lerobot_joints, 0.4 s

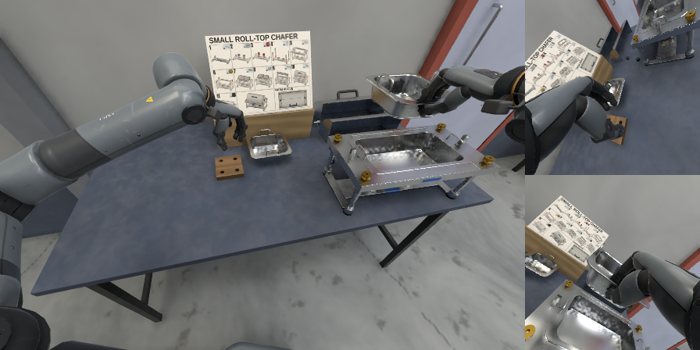R joints 20 98 -9 121 73 -34 33, 614 -310 372, 44 14 -89, 85 26 46, 0, tips 16 39 123, 24 53 125, 6 53 125, -13 55 120. L joints 52 65 -38 118 68 -72 28, 590 151 258, 0 2 -100, -86 51 1, 39, tips 17 -19 123, 26 -75 125, 6 -75 124, -13 -40 66. Torso joints 627. Base. Camera 131 10 604, 70 8 -71, 12 -99 0
{"right_j1.pos": 19.6, "right_j2.pos": 97.9, "right_j3.pos": -9.4, "right_j4.pos": 120.8, "right_j5.pos": 72.5, "right_j6.pos": -34.2, "right_j7.pos": 33.4, "right_grip.pos": 0, "right_thumb_x.pos": 16.4, "right_thumb_y.pos": 39.2, "right_thumb_z.pos": 123.2, "right_index_x.pos": 24.0, "right_index_y.pos": 53.0, "right_index_z.pos": 125.0, "right_middle_x.pos": 5.6, "right_middle_y.pos": 53.0, "right_middle_z.pos": 124.8, "right_ring_x.pos": -13.3, "right_ring_y.pos": 54.6, "right_ring_z.pos": 120.5, "left_j1.pos": 51.6, "left_j2.pos": 65.3, "left_j3.pos": -38.4, "left_j4.pos": 118.0, "left_j5.pos": 68.3, "left_j6.pos": -72.3, "left_j7.pos": 28.2, "left_grip.pos": 41, "left_thumb_x.pos": 16.9, "left_thumb_y.pos": -19.3, "left_thumb_z.pos": 123.0, "left_index_x.pos": 26.1, "left_index_y.pos": -74.6, "left_index_z.pos": 124.6, "left_middle_x.pos": 5.6, "left_middle_y.pos": -75.2, "left_middle_z.pos": 124.1, "left_ring_x.pos": -13.1, "left_ring_y.pos": -40.3, "left_ring_z.pos": 66.3, "t1.pos": 627.3, "forward.pos": 0.0, "left.pos": 0.0, "turn_left.pos": 0.0}

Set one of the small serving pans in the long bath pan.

{"right_j1.pos": 10.9, "right_j2.pos": 92.6, "right_j3.pos": -12.0, "right_j4.pos": 117.4, "right_j5.pos": 63.8, "right_j6.pos": -26.4, "right_j7.pos": 31.6, "right_grip.pos": 0, "right_thumb_x.pos": 22.4, "right_thumb_y.pos": 66.2, "right_thumb_z.pos": 110.2, "right_index_x.pos": 23.0, "right_index_y.pos": 35.6, "right_index_z.pos": 116.8, "right_middle_x.pos": 5.6, "right_middle_y.pos": 43.9, "right_middle_z.pos": 120.2, "right_ring_x.pos": -13.3, "right_ring_y.pos": 52.0, "right_ring_z.pos": 119.4, "left_j1.pos": 51.5, "left_j2.pos": 65.4, "left_j3.pos": -38.3, "left_j4.pos": 118.1, "left_j5.pos": 68.3, "left_j6.pos": -72.3, "left_j7.pos": 28.2, "left_grip.pos": 41, "left_thumb_x.pos": 16.8, "left_thumb_y.pos": -19.1, "left_thumb_z.pos": 123.0, "left_index_x.pos": 25.7, "left_index_y.pos": -74.7, "left_index_z.pos": 124.5, "left_middle_x.pos": 5.6, "left_middle_y.pos": -75.2, "left_middle_z.pos": 124.1, "left_ring_x.pos": -13.3, "left_ring_y.pos": -40.2, "left_ring_z.pos": 66.4, "t1.pos": 627.3, "forward.pos": 0.0, "left.pos": 0.0, "turn_left.pos": 0.0}
